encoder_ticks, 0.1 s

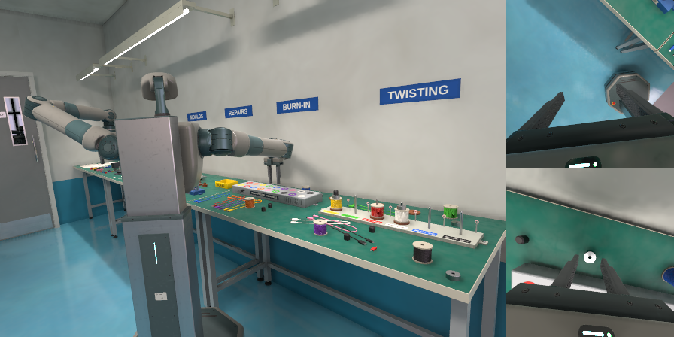R joints 73 46 -68 63 -105 94 -127, 718 -474 51, -1 -1 -100, -63 -78 1, 54. L joints -9 118 16 121 117 -81 35, 430 447 283, 0 0 -100, 0 -100 0, 128. Torso joints 665. Base. Camera -1191 -446 456, 99 6 -16, 5 -100 -6
2883,2567,1277,2760,849,3114,606,54,1947,3392,2228,3420,3378,1130,2442,128,665,0,0,2048

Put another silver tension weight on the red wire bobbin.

2878,2567,1277,2761,847,3107,607,54,1946,3392,2229,3419,3378,1130,2441,128,665,0,0,2048
